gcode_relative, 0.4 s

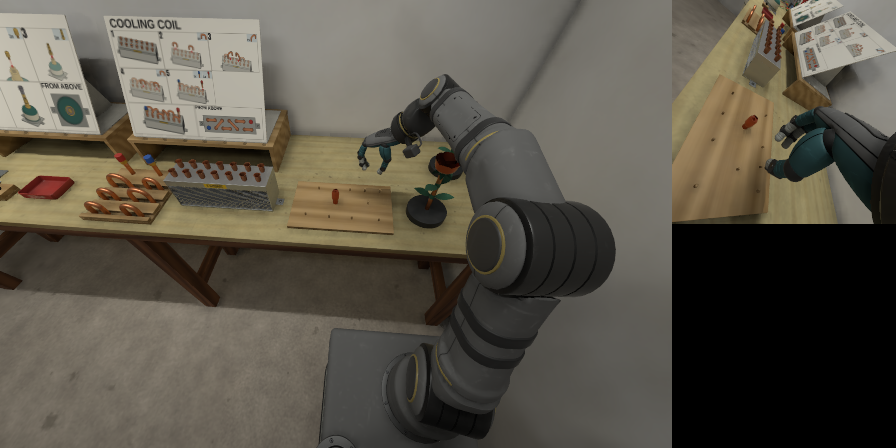R 505 110 147, 0 0 -100, 48 88 0, 26, tips 13 21 104, 20 59 105, 5 59 105. Camera 14 164 547, 61 5 -79, 8 -100 0

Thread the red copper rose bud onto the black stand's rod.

G91 G1 X4.6 Y66.0 Z-48.5 A0.1 B-0.3 C4.5 S28.2
